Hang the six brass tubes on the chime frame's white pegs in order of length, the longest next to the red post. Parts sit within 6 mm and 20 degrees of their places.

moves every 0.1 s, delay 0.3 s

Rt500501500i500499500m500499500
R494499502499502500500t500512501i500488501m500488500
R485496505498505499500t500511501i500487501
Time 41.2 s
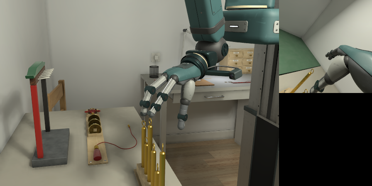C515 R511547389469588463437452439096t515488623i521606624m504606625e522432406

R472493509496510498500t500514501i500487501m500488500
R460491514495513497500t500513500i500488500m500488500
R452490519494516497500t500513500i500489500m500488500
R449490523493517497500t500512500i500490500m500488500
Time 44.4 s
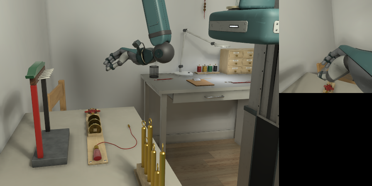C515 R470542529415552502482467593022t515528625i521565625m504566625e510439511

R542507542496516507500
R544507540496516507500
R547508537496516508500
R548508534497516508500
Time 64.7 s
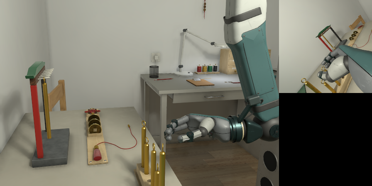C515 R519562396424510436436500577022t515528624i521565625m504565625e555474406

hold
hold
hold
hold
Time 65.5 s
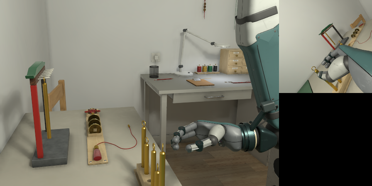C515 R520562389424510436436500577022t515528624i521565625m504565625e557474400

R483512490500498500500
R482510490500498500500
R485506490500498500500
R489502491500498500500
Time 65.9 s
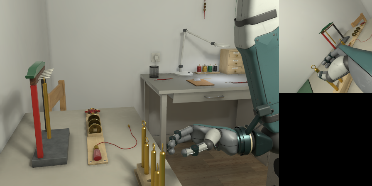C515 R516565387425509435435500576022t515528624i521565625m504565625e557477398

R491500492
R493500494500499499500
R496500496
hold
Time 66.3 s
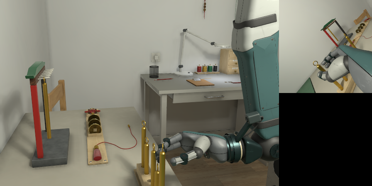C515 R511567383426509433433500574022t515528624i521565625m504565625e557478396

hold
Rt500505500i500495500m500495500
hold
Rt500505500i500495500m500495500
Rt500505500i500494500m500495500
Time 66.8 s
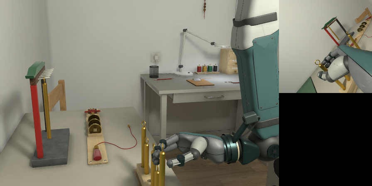C515 R510567382427510433432501574022t515528624i521565625m504565625e557477395

Rt500504500i500495500m500495500
Rt500504500i500494500m500495500
Rt500502499i500498499m500499499
Rt500507498i500497499m500499499
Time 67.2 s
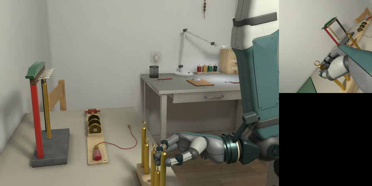C515 R510567382427510433432501574010t515534625i521559626m504559625e557477395

Rt501510497i500496498
Rm500498499
Ri500494498m500496499
hold
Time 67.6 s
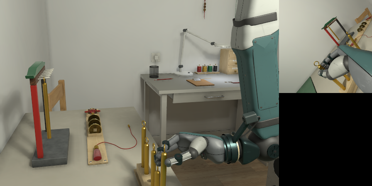C515 R510567382427510433432501574009t515534625i521557626m504558625e557477395

hold
R500490500
R500481499
R499474498
R497471495500499501500
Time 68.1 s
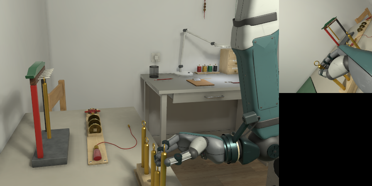C515 R510566382427510433432501574008t515535625i521557626m504558626e557476395

R491468488500498501500
R485469480500496500500
R478474471500495500500
R473479464500494500500
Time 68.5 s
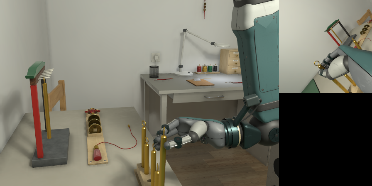C515 R508554380428510432431500573008t515535625i521557626m504558626e557464394

R468486459500493500500
R466492457500493500500
R465497455500493500500
R465499454500493500500
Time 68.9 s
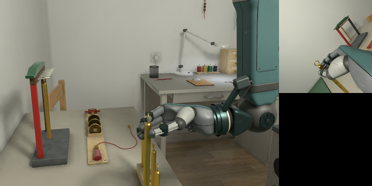C515 R498546367434510426425500567008t516535625i521557626m504558626e558455387

R465500454500494500500
R465500455501494500500
R466501457501495500500
R469500460500495500500
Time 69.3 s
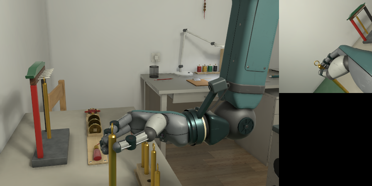C515 R483545348441509420419500559008t516535625i521557626m504558626e560458379

R476501470
R483500479500498499500
R491500491
hold
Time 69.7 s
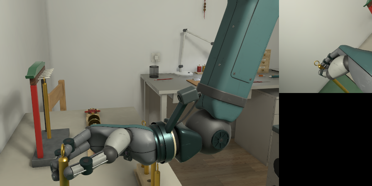C515 R471545331446509416416500554008t516535625i521557626m504558626e561465374

hold
hold
hold
hold
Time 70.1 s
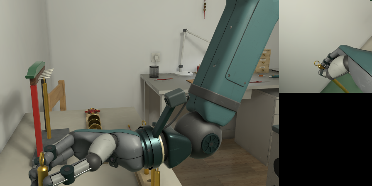C515 R468545329447510416415501553008t516535625i521557626m504558626e562466373

B498500500
B493500500
R500500500 B485500500
B476500500
B468500500
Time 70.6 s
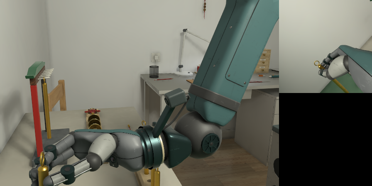C515 R468545329447510416415501553008t516535625i521557626m504558626e561466374

B460500500
B454500500
B447500500
B441500500
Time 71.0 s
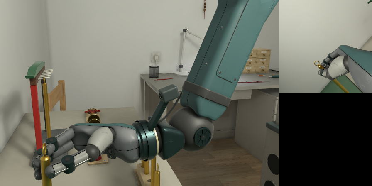C515 R466545339447510416415501553008t516535625i521557626m504558626e559466386

B436500501
B432500501
B429500501
B426500500
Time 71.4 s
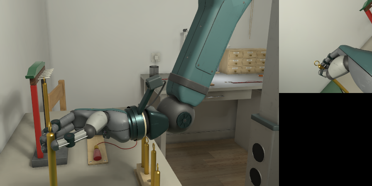C515 R461545361447510416415501553008t516535625i521557626m504558626e554466409

B425500500
B424500500
B424500500
B427500500
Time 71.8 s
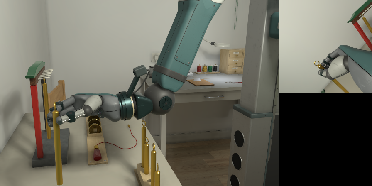C515 R455545390447510416415501553008t516535625i521557626m504558626e548466438

B429500500
B432500501
B435500501
B440500500
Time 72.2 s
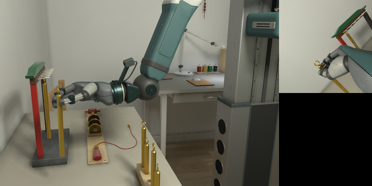C515 R449545420447510416415501553008t516535625i521557626m504558626e541466468

B445500500
B452500500
B459500500
B467500500
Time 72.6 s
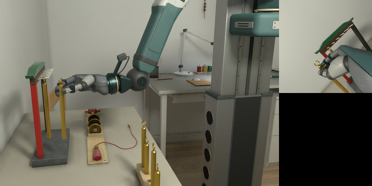C515 R443545445447510415415501553008t516535625i521557626m504558626e536466492

B474500500
B482500500
B491500500
hold
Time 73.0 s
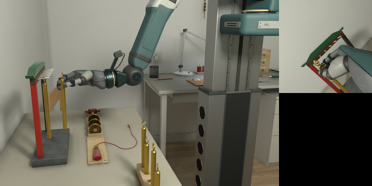C515 R440545461447510415415501553008t516535625i521557626m504558626e532466506

hold
R494500496
R487501495500500499500
R484501494
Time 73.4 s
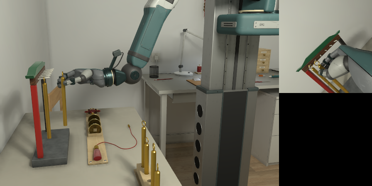C515 R439545464447510415415501553008t516535625i521557626m504558626e532466509

R485501494
R487501496
R489500498
R490501500
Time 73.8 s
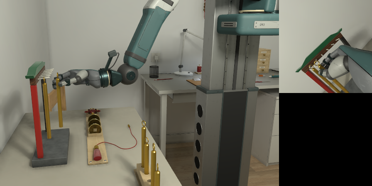C515 R434545461448510415415501553008t516535625i521557626m504558626e532470508

R491501499
R492502499
R493502499
R496501500500500500500
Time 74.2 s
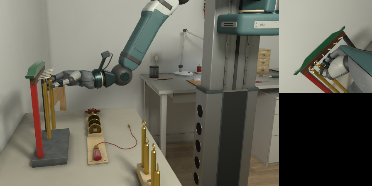C515 R429546460447510416415501553008t516535625i521557626m504558626e532474509

hold
R500500501
hold
hold
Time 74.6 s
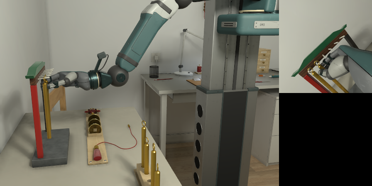C515 R427547460447510416415501553008t516535625i521557626m504558626e533476509

hold
hold
R500500501
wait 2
R500499500500500500500
hold
R500500500
hold
Rt501504499i500497499m500498499
Rt499500500i500499500m500499500
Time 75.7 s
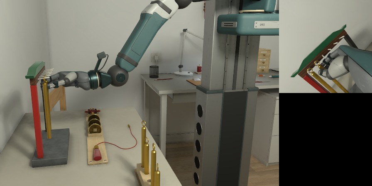C515 R427546460447510416415501553008t516535625i521557626m504558626e532476509

Rt500498500i500502500m500502500
Rt500496500i500505500m500505500
hold
Rt500498500i500504500
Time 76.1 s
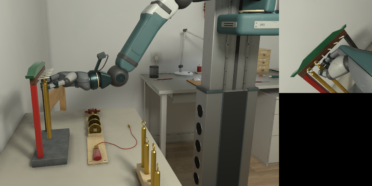C515 R427547460447510416415501553009t515533625i521557626m504558626e532477509

Rt500500499
Rt500501500
R502500503
R505500509500501500500i500499500
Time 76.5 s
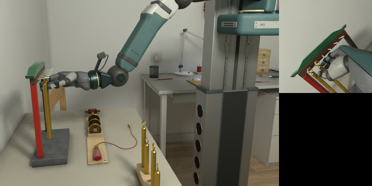C515 R427547460447510416415501553017t515530625i521562626m504563626e532477509

R509500513m500499500
R512500515500501500500
R520501516500501500500t500497500i500503500m500503500
R532502518500501500500
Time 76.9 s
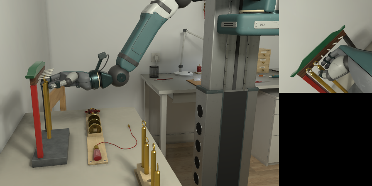C515 R428547463446510416416501554016t515531625i521562626m504563626e532474510

R542503521
R549503523500501500500
R551504523
R552504523499501501500
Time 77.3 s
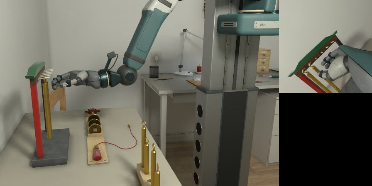C515 R438547470445511417417501556021t515529625i521564626m504565626e531466511

R552504523
R553504524500501501500
R552504523500501501500
R552504523
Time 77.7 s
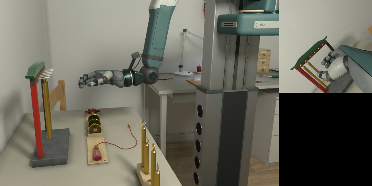C515 R459549480444510418418501557022t515528625i521565626m504566626e531460513

R551507522499501500500
R549512522499501500500
R542521519500501501500
R532531514500501501500
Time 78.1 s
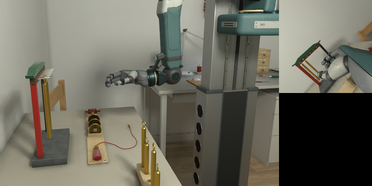C515 R480550490442510419419501558022t515528625i521565626m504566626e530460514

R521533509
R512528505
R507518503
R503509501
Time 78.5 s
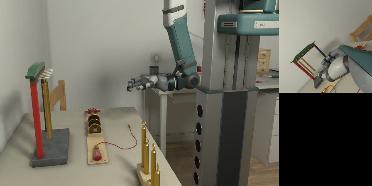C515 R496560497440510420420500560022t515528625i521565626m504566626e530473516

hold
hold
hold
B502500500
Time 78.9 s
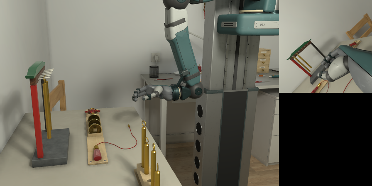C515 R498566498440509420420500560022t515528625i521565626m504566626e531479516

B511500500
B525500500
B539500500
B549500500
B558500500
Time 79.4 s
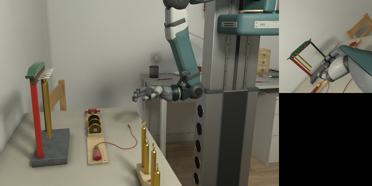C515 R499566496440509420420501560022t515528625i521565626m504566626e532479512

B564500499
B567500499
B567500499
B563500500
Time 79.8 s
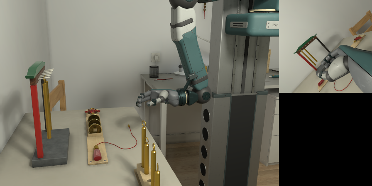C515 R503566475440509420420501560022t515528625i521565626m504566626e536479490

B557500500
B549500500
B538500500
B525500500
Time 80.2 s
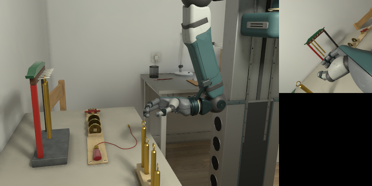C515 R509566449440510421420500560022t515528625i521565626m504566626e542479464

B511500500
hold
hold
R492505498500500500500 B501500500
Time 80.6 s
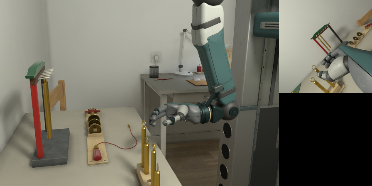C515 R512566435440510421420500560022t515528625i521565626m504566626e544479453

R485509494
R480511491
R479510490500499500500
R483507490
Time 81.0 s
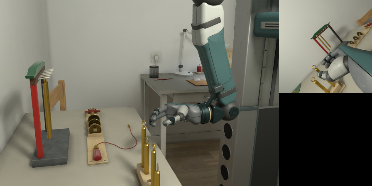C515 R510568434440509421420500560022t515528625i521565626m504566626e545480453

R488503489500498500500
R492500490
R494499492
hold
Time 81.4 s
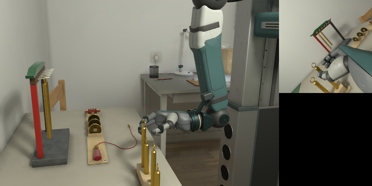C515 R503571430441509420419500559022t515528625i521565626m504566626e545482452

R499500498
hold
R500500500500500500500t500507500i500494500m500494500
hold
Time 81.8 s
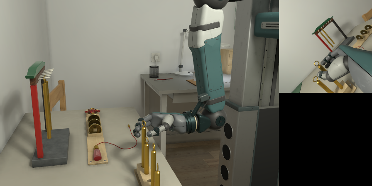C515 R501571427442509419418500558022t515528625i521565626m504566626e546481451

Rt500507500i500494500m500494500
Rt500506499i500493499m500494499
Rt500502499i500493499m500494499
Rt500503499i500498499m500498499
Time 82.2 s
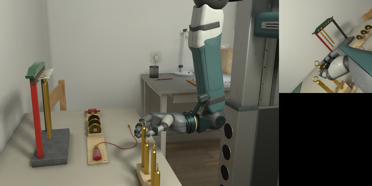C515 R500571427442509419418500558011t515534625i521560626m504560626e546481451

Rt500508498i499497499
Rt501512497i499497499m500499499
Ri499495498
Ri500494498m500496499
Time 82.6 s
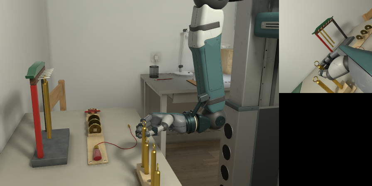C515 R500571427442509419418500558009t515534625i522558626m504558626e546481451

Rt500509497
hold
hold
hold
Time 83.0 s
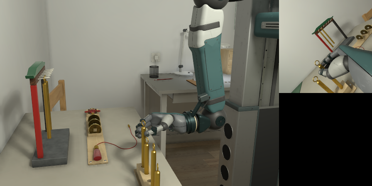C515 R500571427442509419418500558007t515536625i521558626m504558626e546481451

hold
R501500499
hold
R500500499
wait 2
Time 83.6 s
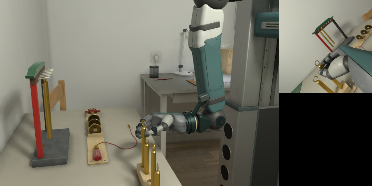C515 R501571427443509419418500558007t515536625i522558626m504558626e546481450

R500491499
R500481499
R499473500
R497471502
R490468506500502500500
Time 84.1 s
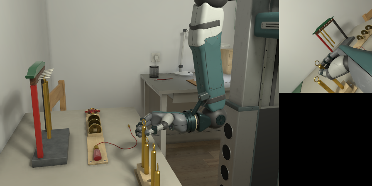C515 R501568427443509419418500558007t515536625i522558626m504558626e545478450

R483465511500503500500
R476467516500505500500
R469471520500506500500
R462479524500507500500
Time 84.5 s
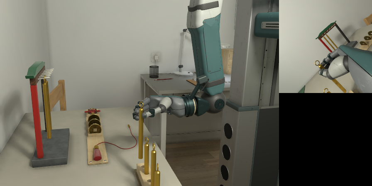C515 R497555429441510420420500560007t515536624i522558626m504558626e544464452

R458486528500507501500
R455493531500508500500
R453497532500508500500
R452499532500507500500
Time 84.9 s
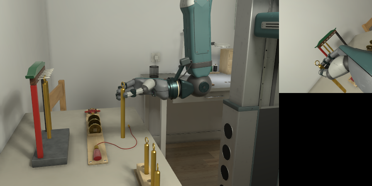C515 R482546439434509426425500567007t515536624i522558626m504558626e543455460

R452500533500507500500
R452500534500507500500
R453500534500506500500
R455501532500506499500t502509498i499494498m501496498
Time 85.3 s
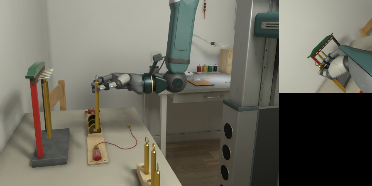C515 R462545452427509433432500574007t515536624i522558626m504558626e541457468

R458500530500505499500
R468500524501504500500
R478500517501503500500
R489500510
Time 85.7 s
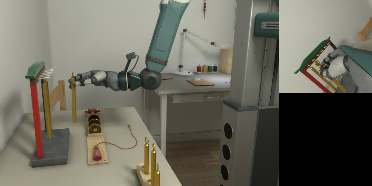C515 R444545464422509439438501579007t516535625i521558626m504558626e540463474

R496500505
hold
hold
hold
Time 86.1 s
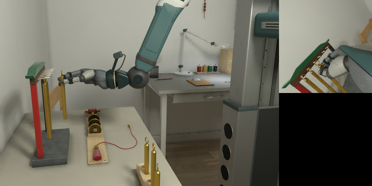C515 R437545469420510441440500580007t516535625i521558626m504558626e540466477

hold
R492501498501500501500
R485502497503500503500
R482502497
R484501497501500501500
